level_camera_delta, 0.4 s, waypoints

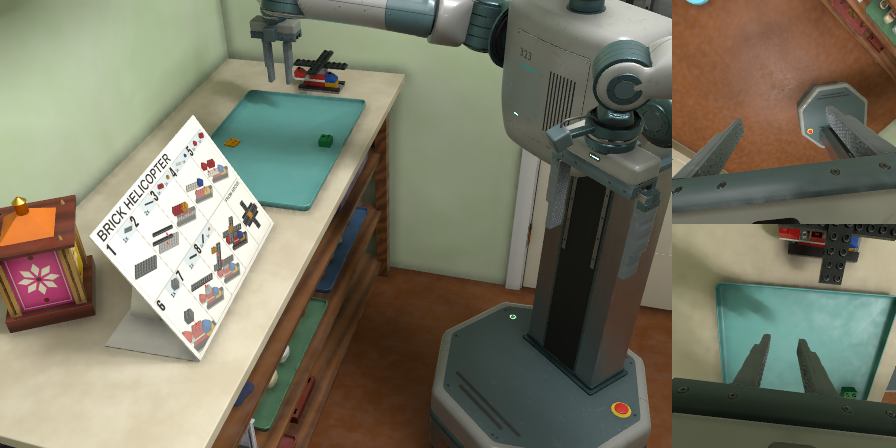R -194 851 1833, 0 100 0, 94 0 -35, 42. L 332 651 809, 0 100 0, -51 0 86, 128. Base. Camera 1757, -3 60 80, 100 5 0

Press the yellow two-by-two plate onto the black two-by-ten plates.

R405531370500505500500 L500500500500500500500 B500500500
